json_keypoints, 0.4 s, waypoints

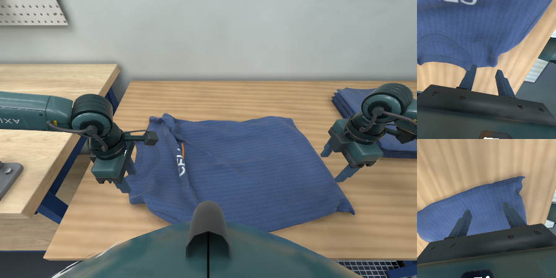R 403 -337 882, 0 0 -100, -100 -7 0, 70. L 359 203 883, -3 0 -100, -100 0 3, 43. Base. Head 0 48. Camera 108 0 1317, 67 0 -74, 0 -100 0
{"right": {"points": [403.5, -337.9, 1001.5, 448.4, -334.4, 881.5, 358.5, -340.3, 881.5]}, "left": {"points": [362.4, 203.3, 1002.6, 327.6, 203.2, 883.6, 390.4, 203.5, 881.8]}, "base": [0.0, 0.0, 0.000], "head": [-0.001, 0.839]}

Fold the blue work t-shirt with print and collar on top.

{"right": {"points": [396.9, -336.9, 951.4, 441.4, -330.5, 831.4, 352.1, -342.1, 831.4]}, "left": {"points": [366.3, 201.5, 952.8, 329.4, 201.5, 834.5, 391.2, 201.6, 831.4]}, "base": [0.0, -0.3, 0.000]}
